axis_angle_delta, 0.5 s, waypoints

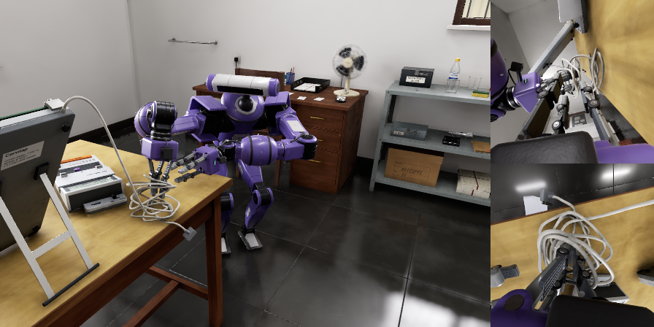R 767 -463 840, 18 -18 -97, 33 -91 24, 6. L 680 -376 848, 58 -81 -4, 2 6 -100, 30. Camera 1815 -474 1376, -88 26 -40, 28 96 1

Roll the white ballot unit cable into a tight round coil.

right position: -0.1 0.4 -1.9; rotation: 0.21 -0.20 -0.96 2.4; gripper: 0.8
left position: 0.0 0.0 0.0; rotation: -0.03 -0.55 -0.83 0.1
